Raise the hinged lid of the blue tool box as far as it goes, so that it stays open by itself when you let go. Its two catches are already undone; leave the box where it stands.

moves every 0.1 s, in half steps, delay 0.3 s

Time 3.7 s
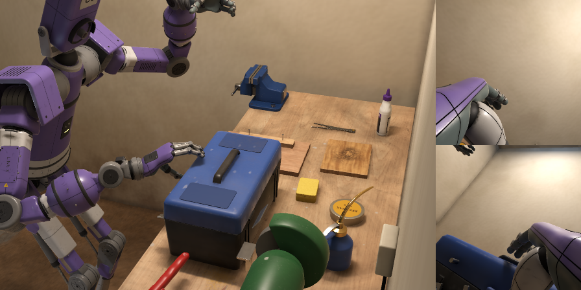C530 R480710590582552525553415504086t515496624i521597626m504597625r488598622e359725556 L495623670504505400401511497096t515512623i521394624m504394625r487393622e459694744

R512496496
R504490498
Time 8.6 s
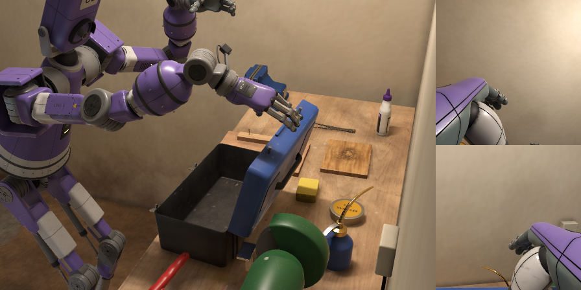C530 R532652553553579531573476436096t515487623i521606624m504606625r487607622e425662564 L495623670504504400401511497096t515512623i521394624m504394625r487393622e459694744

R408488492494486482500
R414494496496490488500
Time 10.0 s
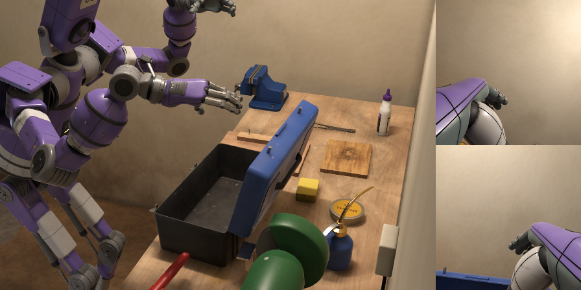C530 R499645551564568535575455451096t515488623i521605624m504606625r487607622e400680543 L495623670504505400401511497096t515512623i521394624m504394625r487393622e459694744

hold
hold
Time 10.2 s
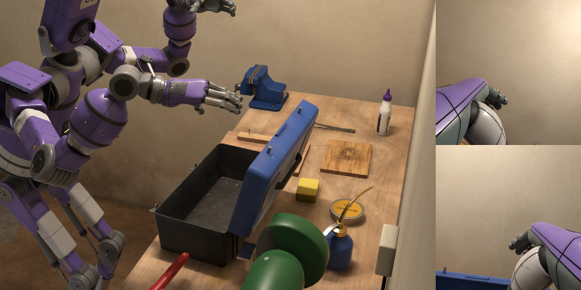C530 R499645551564568535575455451096t515488623i521605624m504606625r487607622e400680543 L495623670504505400401511497096t515512623i521394624m504394625r487393622e459694744

hold
hold
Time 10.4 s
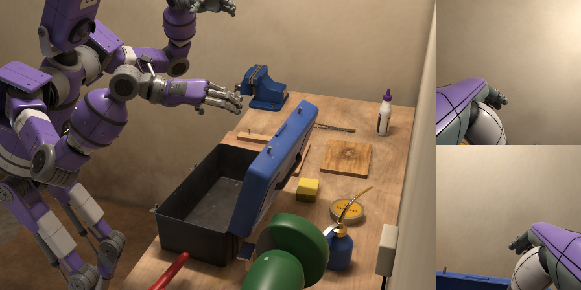C530 R499645551564568535575455451096t515488623i521605624m504606625r487607622e400680543 L495623670504505400401511497096t515512623i521394624m504394625r487393622e459694744

hold
hold
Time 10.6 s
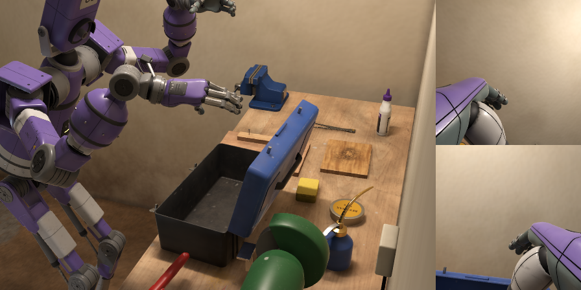C530 R499645551564568535575455451096t515488623i521605624m504606625r487607622e400680543 L495623670504505400401511497096t515512623i521394624m504394625r487393622e459694744

done
